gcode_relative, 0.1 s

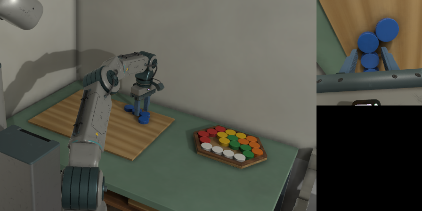R 723 182 32, -1 2 -100, -99 16 1, 50. Base. Camera -707 -567 901, 80 38 -46, 46 -88 8

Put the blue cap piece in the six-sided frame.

G91 G1 X0.0 Y0.0 Z0.0 A0.0 B0.0 C0.0 S27.1
